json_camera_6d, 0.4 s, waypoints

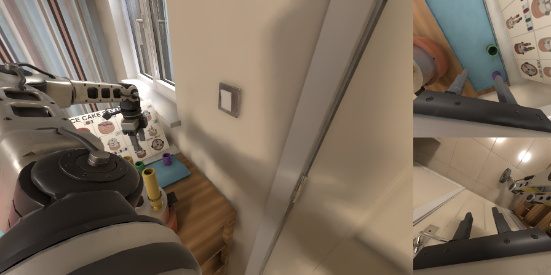R 387 436 -130, 0 84 54, -97 -13 20, 44. L -274 23 675, -1 84 54, 0 -54 84, 58. Base. Head 55 33. Camera 581, 0 -84 -54
{"right": {"position": [0.387, 0.436, -0.130], "rotation": [-0.236, 0.521, -0.820, -0.972, -0.130, 0.197], "gripper": 0.044}, "left": {"position": [-0.274, 0.023, 0.675], "rotation": [-1.000, -0.003, -0.007, -0.004, -0.541, 0.841], "gripper": 0.058}, "base": [0.000, 0.000, 0.000], "head": [0.959, 0.568]}

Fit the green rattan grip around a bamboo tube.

{"right": {"position": [0.387, 0.436, -0.131], "rotation": [-0.236, 0.521, -0.820, -0.972, -0.130, 0.197], "gripper": 0.044}, "left": {"position": [-0.320, 0.085, 0.754], "rotation": [-0.909, -0.353, 0.221, 0.383, -0.498, 0.778], "gripper": 0.058}, "base": [0.000, 0.000, 0.000], "head": [0.959, 0.568]}
